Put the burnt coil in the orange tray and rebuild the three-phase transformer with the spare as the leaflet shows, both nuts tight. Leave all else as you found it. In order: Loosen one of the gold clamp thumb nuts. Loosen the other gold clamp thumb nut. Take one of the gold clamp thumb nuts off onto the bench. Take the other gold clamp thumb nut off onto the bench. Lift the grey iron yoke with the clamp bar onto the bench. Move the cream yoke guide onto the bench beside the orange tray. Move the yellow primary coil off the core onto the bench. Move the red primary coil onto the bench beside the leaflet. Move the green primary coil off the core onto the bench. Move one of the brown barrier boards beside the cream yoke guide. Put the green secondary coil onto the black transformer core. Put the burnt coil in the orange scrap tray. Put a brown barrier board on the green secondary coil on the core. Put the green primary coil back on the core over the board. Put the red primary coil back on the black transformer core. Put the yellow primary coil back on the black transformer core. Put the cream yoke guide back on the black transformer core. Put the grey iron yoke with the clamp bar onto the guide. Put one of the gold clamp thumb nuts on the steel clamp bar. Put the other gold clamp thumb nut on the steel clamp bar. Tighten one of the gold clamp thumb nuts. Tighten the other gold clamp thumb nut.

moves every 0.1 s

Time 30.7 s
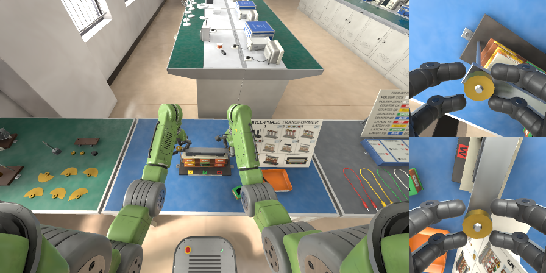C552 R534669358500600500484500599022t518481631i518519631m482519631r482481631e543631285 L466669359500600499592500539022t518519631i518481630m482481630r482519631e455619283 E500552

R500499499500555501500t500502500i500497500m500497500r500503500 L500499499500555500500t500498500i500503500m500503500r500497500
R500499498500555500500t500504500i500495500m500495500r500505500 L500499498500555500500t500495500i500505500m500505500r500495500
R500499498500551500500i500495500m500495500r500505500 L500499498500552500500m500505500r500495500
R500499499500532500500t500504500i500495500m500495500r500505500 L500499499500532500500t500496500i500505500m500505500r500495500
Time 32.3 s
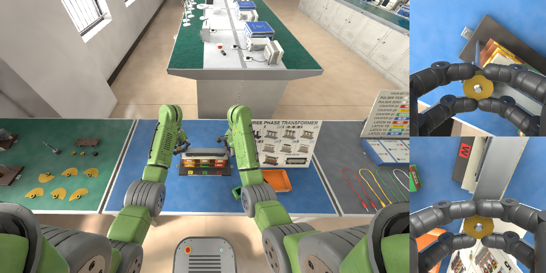C552 R534670357500600500459500591000t518493629i518506629m482510630r482491630e543631284 L466670359500600500579500561006t518512630i518490630m482493629r482508630e455620283 E500552

R499498500500445500500r500511494 L499499499500445500500i500510495m500507496r500492495
R499498500500445500500t500504497 L499499499500444500500t500494496i500511494
R499498499501445500500t500505497i500493497m500491495r500512494 L499499499500445500500
R499498499501444500500 L499499499500445500500i500510494
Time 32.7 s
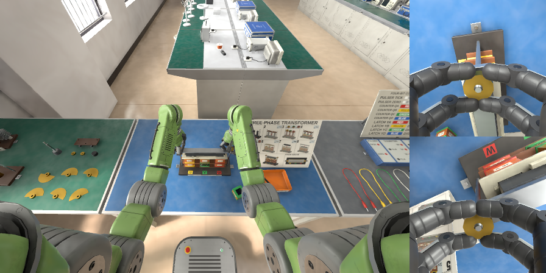C552 R534670357499600500405499531000t518493629i518505629m482510630r482491630e543628283 L466670359500600500508500600005t518511630i518490630m482495629r482508630e455623284 E500552

R498498499500444499500 L499499498500444500500
R498498499500445499500m500491495 L499499498500445500500
R498497499501445500500 L498499498500445500500
R499497499501445500500t500505498 L498499498500444500500
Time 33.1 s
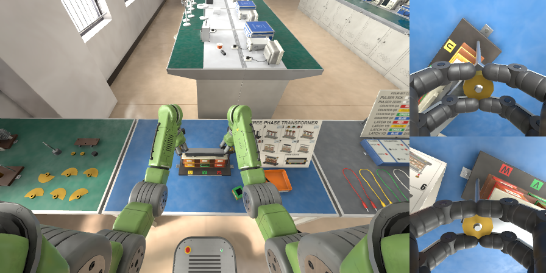C552 R534670357500600500413500450000t519493629i518505629m482508630r482493630e542626282 L466670359500600500432500573005t518511630i518490630m482495629r482508630e455626284 E500552

R499498499501445500500 L498499498500445500500
R498498499501445500500e500489500 L498499498500445500500
R498498499501445500500 L498499497500445500500
R498498499500444500500i500492496 L499499497500445500500
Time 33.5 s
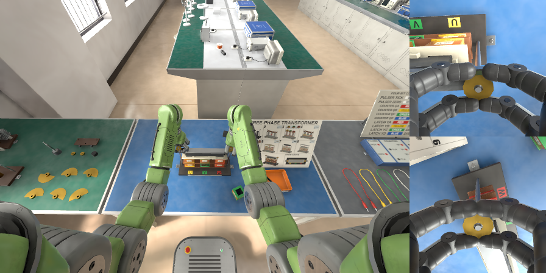C552 R534670357500600500479500402000t519494629i518506629m482508630r482493630e543622281 L466670359500600500400500498005t518511630i518490630m482495629r482508630e455629285 E500552

R498498498500444500500 L499499497500444500500
R498498498501445500500 L499499497500444500500
R498498498501445501500 L500498497500445500500t500493497i500511494m500507496r500491495
R498498498500445501500 L500498497500445500500
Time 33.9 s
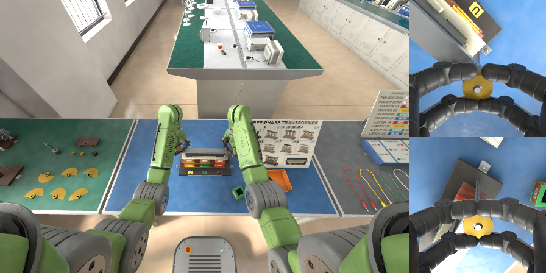C552 R534670357500600500559500419000t519494629i518506630m482508630r482493630e543618281 L466670358500600500434499425003t518510629i518492630m482494629r482506629e456631286 E500552

R498498498500445500500 L500498497500445500500
R498498498500445500500i500491495r500510494 L500498497501445500500e500499501
R498498498500444500500 L500498498501445500500
R499498498500445500500t500503498i500493496m500493496r500507496 L500498498500445499500t500494497m500508496r500491495e500498501
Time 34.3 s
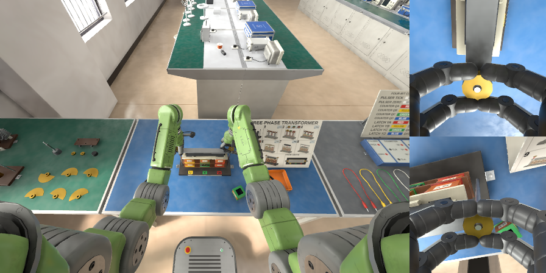C552 R534670357501600500599500489000t519494629i518506630m482508630r482493630e543615280 L466670358500600500512500401002t519510630i518492630m482494629r482506630e456632286 E500552

R499498498500445500500t500501500i500497499m500498499r500503499 L500498498500445499500t500497498i500506496m500503498r500496497
R499498498500448500500t500499500i500501500m500501500r500499500 L500498498501448500500t500504500i500496499m500494501r500506500
R499498498499468500500t500499500i500501500r500499500 L500498498501468500500t500509502i500490500m500488502r500512501
R499498498499489500500t500498500i500502500m500502500r500498500 L500498498500489500500t500510502i500489500m500488502r500514501
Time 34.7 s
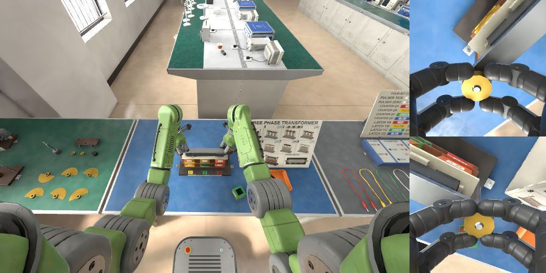C552 R534669357500600500588500547000t519493630i518508630m482510631r482492631e543612280 L466669358500600500566500425013t519515631i518486630m482487630r482513630e456633286 E500552

R500499499t500497499i500502499m500502499r500498499 Lt500508500i500490500m500489501r500511501
R500499499500504500500t500493500i500506500m500506499r500494499 L500499499500504500500t500502499i500495500m500495500r500505500
R500499499500523500500t500490500i500512500m500511499r500488499 L500500499500523500500i500499500m500499500r500501500
R500499499500544500500t500492501i500513501m500512500r500487500 L500500499500544500500t500499500
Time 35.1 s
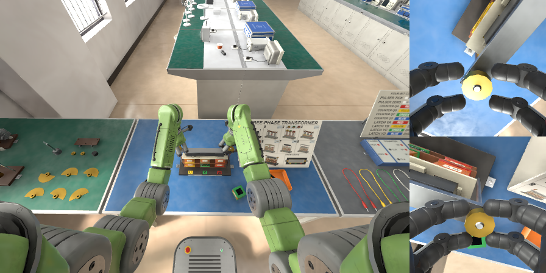C552 R534669358500600500597500525016t519484630i518516630m482517630r482484630e543612281 L466670359500600499546500411023t519519630i518480630m482481631r482520630e456632287 E500552

R501500498500554500500i500511500m500507500r500493500 L500499499500553500500
R501499498500555500500i500502501m500500501r500499501 L500499499500555500500
R500499499500555500500i500498500 L500499498500555500500
R499499499500555500500 L500499498500555500500
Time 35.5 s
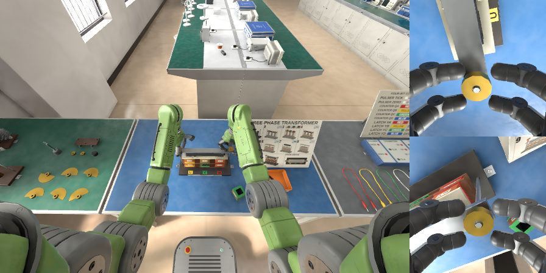C552 R534669358500600500584500445023t519481630i518520631m482520631r482480631e543616281 L466669359500600500466500406023t519519630i518480630m482481631r482519630e456631286 E500552

R500499499500555500500r500501500 L500499499500555500500
R500500499500555500500 L499499499500555500500
R500500499500555500500 L499499499500555500500e499490499
R500499499500555500500 L500499499500555500500
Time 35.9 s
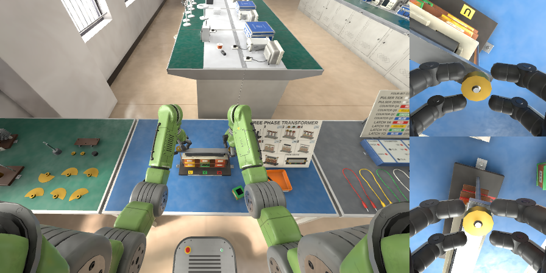C552 R534669358500600500516500401022t519481630i518519630m482519631r482481631e543620282 L466669359500600500407500462023t519519630i518480630m482481631r482519630e456628285 E500552

R500499499500555500500 L500499499500555500500
R500499499500556500500 L500499498500555500500
R500499499500555500500 L500499498500555500500
R500500498500555500500 L500499499500555500500
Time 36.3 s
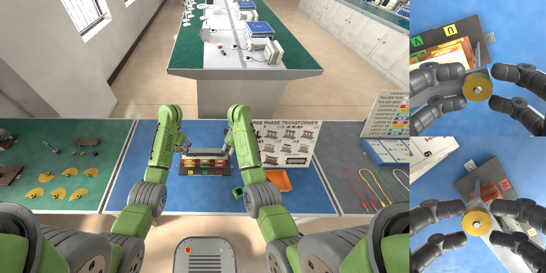C552 R534669358500600500437500422022t519481630i518519630m482519631r482481631e543624282 L466669359500600500410500543023t519519630i518480630m482481631r482519630e455625284 E500552

R500499499500555500500 L500500499500555500500
R500499499499555500500 L500499499500555500500
R500499499499555500500 L500499499500555500500
R500500499500555500500 L500499499500555500500
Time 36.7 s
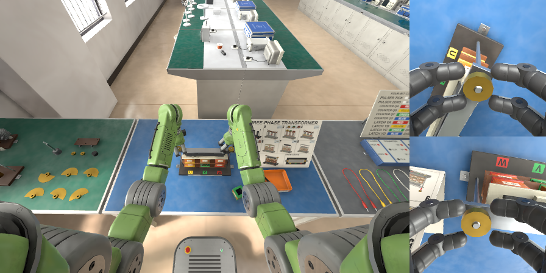C552 R534669358500600500400500495022t519481630i518519630m482519631r482481631e543626283 L466669359500600500472500596023t519519630i518480630m482481631r482519630e455621284 E500552

R500499499500555500500 L500499499500555500500
R500499498500555500500 L500499498500555500500e500489499
R500499499500555500500 L500499498501555500500
R500500499500555500500 L500499499501555500500
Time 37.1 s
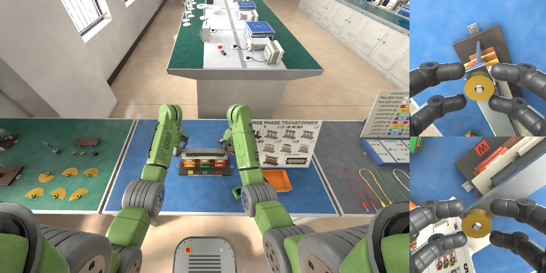C552 R534669358500600500429500570022t519481630i518519630m482519631r482481631e543629284 L466669359500600500552500586023t519519630i518480630m482481631r482519630e455617283 E500552

R500499499500555500500 L500499499500555500500
R500499498500555500500 L500499499500555500500
R500499499500555500500 L500500499500555500500
R500499499500555500500t500502500i500497500m500497500r500503500 L500500499500555500500t500498500i500502500m500503500r500498500
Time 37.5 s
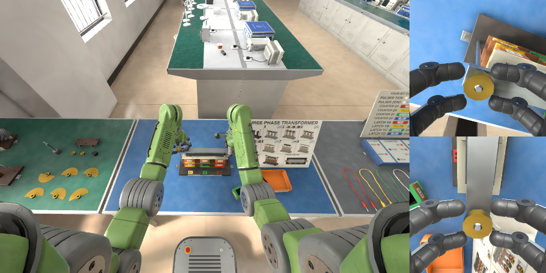C552 R534669358500600500504500600022t519481630i518519630m482519631r482481631e543632285 L466670359500600500598500519023t519519630i518481630m482481631r482519630e455614282 E500552

R501499499500555500500t500504500i500495500m500495500r500505500 L500499499500555500500t500495500i500504500m500505500r500495500
R500499499501552500500m500495500r500505500 L500499499500551500500m500505500
R500499498501532500500t500503500i500495500m500495500r500505500 L500499499500532500500t500496500i500504500m500505500r500495500
R500499498500511500500t500503500i500495500m500495500r500505500 Lt500497500i500504501m500505500r500495500
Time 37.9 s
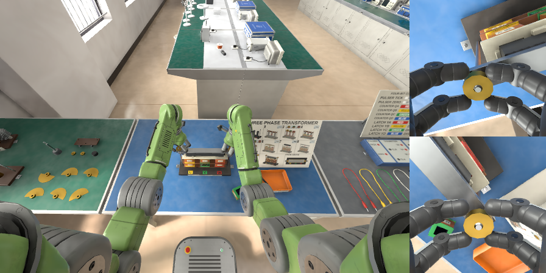C552 R534669358500600500560500580012t519486630i518514631m482514631r482486631e542634285 L466669359500600500592500461013t519514630i518485630m482487631r482514630e455611282 E500552

Ri500495500m500495500r500505500 Li500504501m500505500r500495500
Rt500503500i500495500m500500499r500505500 Lt500497500i500505500m500505500r500495500
Rt500503500i500495500r500501500 Lt500497500i500505500m500505500r500495500
Rt500504500i500500499 Lt500496500i500503500m500500499r500501500
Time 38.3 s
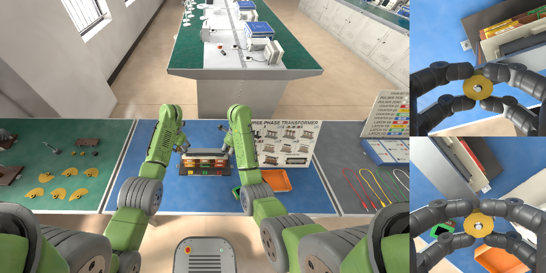C552 R534669358500600500560500580004t519489630i518510631m482513631r482489631e542633286 L466669359500600500592500461006t519511631i518489631m482491631r482510631e455611282 E500552

Rt500504500i500501499 Lt500499499i500503498m500503498r500497498
Rt500504500r500500499 Lt500497497i500507495m500507495r500493495
R500497499500493500500t500499500i500499500r500501499 L500497498500494500500m500508495
R500496499500472500500t500501498i500495498m500495498r500505497 L500496499500473500500m500507496
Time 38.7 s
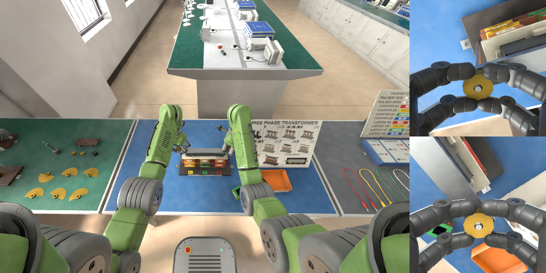C552 R534669357500600500552500585003t519492631i518511631m482514630r482488631e543633285 L466669358500600499595500469005t519511630i518490630m482494629r482507629e455611282 E500552

R500497498500454500500t500503497i500491496m500491496r500510495 L500496499501454500500t500495498i500508496m500506498r500494498
R500498498500446500500t500505496i500490494m500490494r500513492 L500496499501446500500t500494497i500509495m500506497r500493497
R500498499501445500500m500490495r500513493e500491499 L500496499500445500500t500493496i500510494m500507497
R500498499501445500500i500494497 L499497499500445500500m500507496r500492496
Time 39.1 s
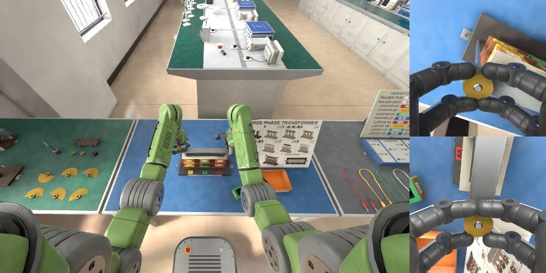C552 R534669357500600500475500597000t519494628i518506628m482512630r482488632e542631284 L466669358500600499588500547004t519510631i518490631m482495629r482507630e455615282 E500552

R500498499500445500500i500494497 L499497499501445500500t500492495i500512493m500509495r500491496
R499498500500444500500 L499497499501445500500m500509495r500490495
R499498500500444500500 L499497499500445500500
R499498499501445500500 L499497499500445500500
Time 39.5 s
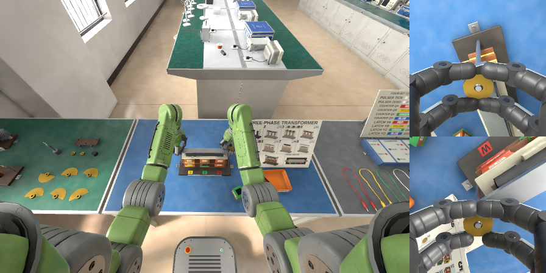C552 R534669357500600500411500546000t519493628i518505628m482512630r482488632e542628284 L466669359500600499525500597002t519510630i518491631m482495629r482507630e455618283 E500552

R499498499501445500500 L499497499500446500500
R499498499500445500500 L499497498500446500500
R499498499500445499500 L499497499500445501500t499496497
R499499499501445500500t499504499i500493497m500491495r500512494 L498497498500445501500
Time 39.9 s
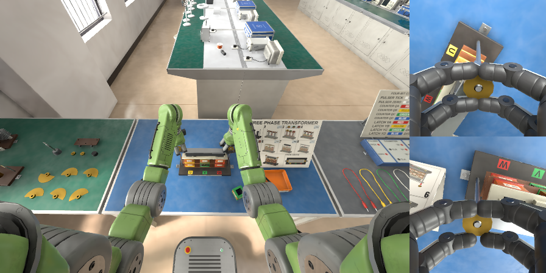C552 R534669357500600500406500466000t519494628i518506628m482510630r482491630e543625283 L466669358500600500446500584000t519507629i518493631m482495629r482506630e455622283 E500552

R499499499501445500500r500511494 L498497498500445500500
R499499499500445500500 L498497498500445500500
R498499499500445499500t500504498 L498497498500445500500
R498499499500445499500 L498497498500445500500
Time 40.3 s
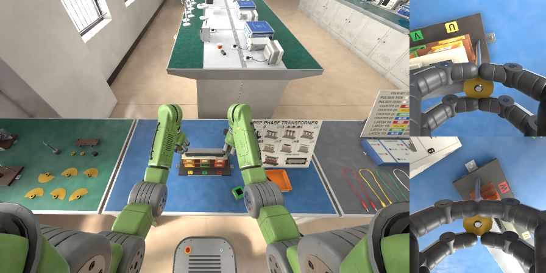C552 R534668357500600500462500408000t519494629i518506629m482510630r482491631e542622282 L466669359500600500401500517000t519507629i518493631m482495629r482507630e455625284 E500552

R498499499500444500500 L499497498500446500500
R498499499500444500500i500492496 L499499498500446500500
R499499499501445500500 L499500498499445500500
R498499499501445500500 L499500498499445500500
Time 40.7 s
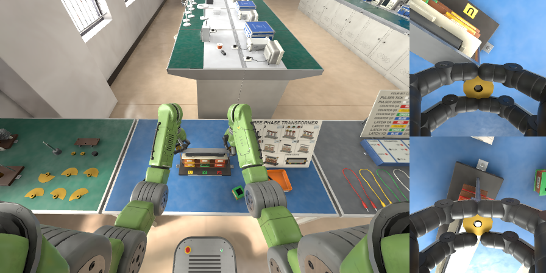C552 R534668358500600500543500410000t519494629i518506629m482510630r482492631e543619282 L466668359500600500421500439000t519507629i518493631m482495629r482506630e455628285 E500552

R498499498500445500500 L499500498500446500500
R498499498500445500500 L499500498500446500500
R499499498500445500500 L499499498500445500500
R499498498500445500500e500487501 L499498497500445500500
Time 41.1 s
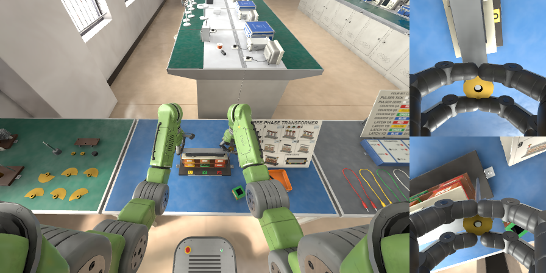C552 R534668357500600500596500471000t519494629i518506629m482510630r482492631e543615281 L466668359500600499492499400000t519507629i518493631m482495629r482506630e456630286 E500552

R499497498500445500500 L500497498501446500500e500499501
R499496498500445500500 L500497498501446500500
R499496498500452500500 L499496497500452500500
R499495499500473500500 L499495498500473500500
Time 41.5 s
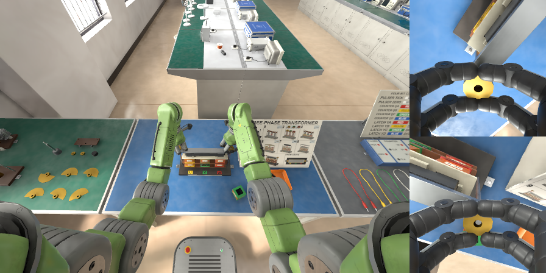C552 R534667357500600500590500543000t519494629i518506629m482510630r482492631e543610280 L466667358500600500560500420000t519507629i518493631m482495629r482506630e456631286 E500552

R499495499 L500495498500492500500
Lt500497498i500508494r500491495
R499498498500500500500 Lt500498500i500506496m500506497r500494497
Lt500498499i500507495m500507496r500493496
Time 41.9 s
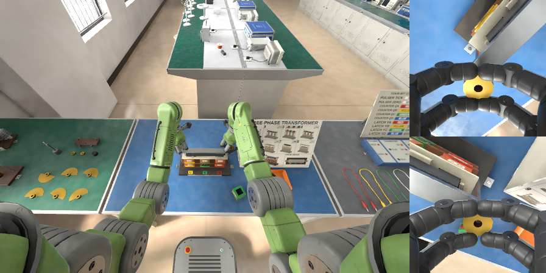C552 R534666357500600500589500546000t519494629i518506629m482510630r482492631e543610281 L466666358500600500562500422000t519507629i518492631m482495630r482507630e456631287 E500552

hold
Li500506496m500506497r500494496
R500501498e500507502 L500501498r500493496
R500498498e500504502 L500498499e500504502
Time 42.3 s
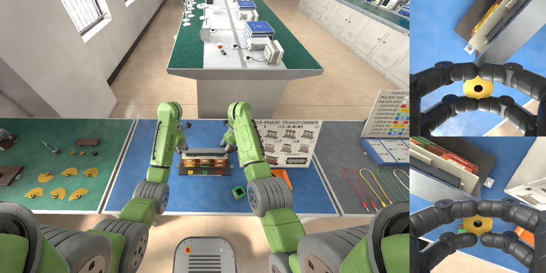C552 R534666357500600500589500546000t519494629i518506629m482510630r482492631e543610281 L466666358500600500562500422000t519507629i518492630m482495630r482507630e456630287 E500552

R499492498 L500492499
R499481498 L499482498500501500500i500507496
R499473497501501500500 L497476496500503500500i500506496
R499474491501506500500 L493479493500509500500
